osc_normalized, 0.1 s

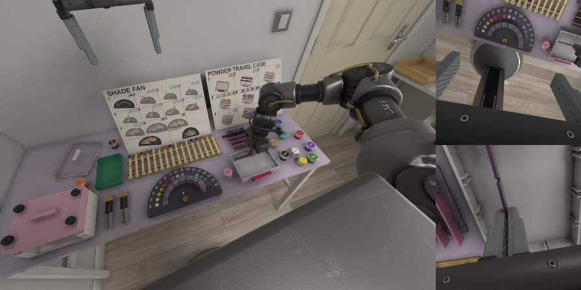R 461 -351 58, 1 4 -100, -100 3 0, 2. L 514 -8 530, 0 0 -100, 0 -100 0, 110. Base. Camera 120 -31 675, 57 -25 -78, -41 -91 0

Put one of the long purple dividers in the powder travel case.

[0.003, -0.007, -0.012, 0.000, 0.000, 0.000, 1.00, 0.000, 0.000, 0.000, 0.000, 0.000, 0.000, -1.00, 0.000, 0.000, 0.000]
